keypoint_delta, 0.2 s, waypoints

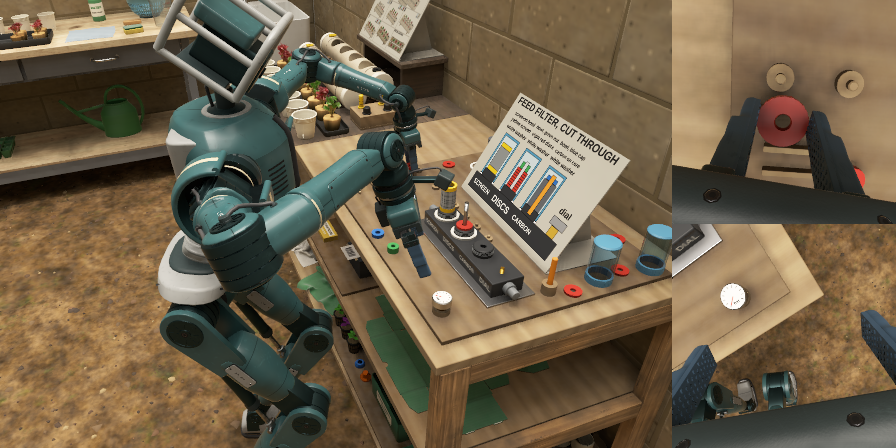R 125 595 804, 34 94 -1, -2 0 -100, 110. L 194 784 1496, 17 99 4, 20 1 -98, 36. Base. Camera 834, -2 55 83, 100 4 0

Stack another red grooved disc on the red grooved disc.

R500500500 L510466453498499507501499492 B500500500
